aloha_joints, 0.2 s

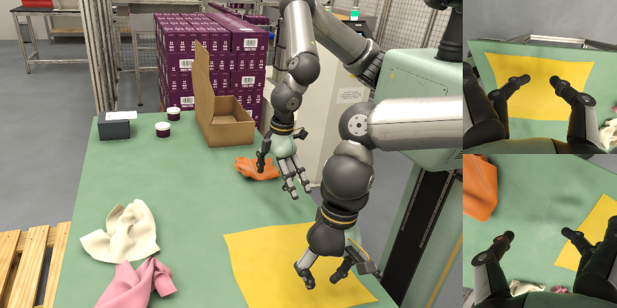R joints 125 10 -120 105 -61 26 70, 488 -34 86, 1 -4 -100, -37 93 -4, 81, tips 0 -54 145, 23 103 129, 0 45 147, -23 100 131. L joints 128 45 -132 104 -71 22 -38, 527 313 80, -1 0 -100, 100 -1 -1, 32, tips 0 26 145, 23 -103 129, 0 -24 146, -23 -102 129. Torso joints 655. Base. Camera 836 689 587, -26 -84 -48, -96 27 4
[2.228, 0.784, -2.311, 1.807, -1.235, 0.382, -0.664, 0.25, 0.000, 0.026, 0.145, 0.023, -0.103, 0.129, 0.000, -0.024, 0.146, -0.023, -0.102, 0.129, 2.176, 0.173, -2.097, 1.830, -1.071, 0.460, 1.225, 0.64, 0.000, -0.054, 0.145, 0.023, 0.103, 0.129, 0.000, 0.045, 0.147, -0.023, 0.100, 0.131, 0.655, 0.000, 0.000, 0.000]

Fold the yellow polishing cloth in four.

[2.219, 0.785, -2.310, 1.808, -1.229, 0.374, -0.662, 0.25, 0.000, 0.026, 0.145, 0.023, -0.102, 0.129, 0.000, -0.024, 0.146, -0.023, -0.102, 0.129, 2.173, 0.152, -2.100, 1.800, -1.048, 0.475, 1.115, 0.49, 0.000, -0.045, 0.145, 0.023, 0.103, 0.129, 0.000, 0.033, 0.147, -0.023, 0.103, 0.129, 0.655, 0.000, 0.000, 0.000]
